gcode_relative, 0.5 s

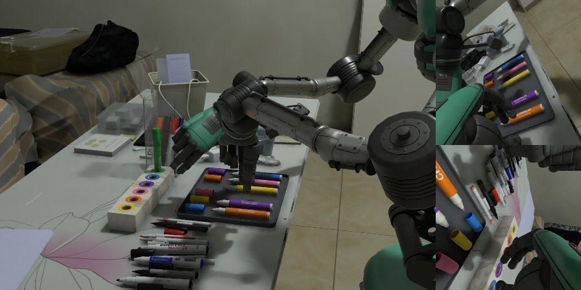R 653 -27 541, 63 -24 -74, 27 96 -8, 24, tips 15 27 124, 24 66 126, 6 66 125, -10 40 63, -21 39 58. L 500 96 559, 0 0 -100, -10 99 0, 25, tips 15 -27 125, 24 -67 125, 6 -67 125, -9 -40 65, -21 -39 59. Base. Camera 415 1120 1016, 13 -93 -35, -99 -14 0

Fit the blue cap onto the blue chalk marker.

T1 G91 G1 X-21.3 Y34.9 Z-25.3 A9.3 B27.7 C8.3 S24.3
T1 M100 (ring) 0.1 -0.1 1.7
T2 G91 G1 X-15.6 Y-14.7 Z-15.6 A0.1 B-0.1 C-8.6 S24.4
